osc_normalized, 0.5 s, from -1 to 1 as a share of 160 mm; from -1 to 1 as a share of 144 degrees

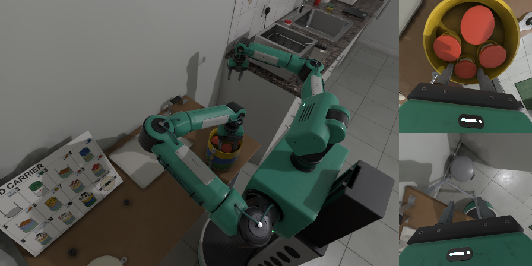R 607 -500 180, 1 0 -100, -73 -68 -1, 55. L 346 -73 150, -12 14 -98, -73 -68 -1, 60. Base. Camera 93 538 1034, 36 -52 -78, -76 -65 8

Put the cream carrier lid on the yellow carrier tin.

[-0.002, -0.001, 0.001, 0.000, 0.000, 0.000, 0.01, 0.006, 0.206, 0.392, -0.003, 0.000, 0.074, -0.09, 0.000, 0.000, 0.000]
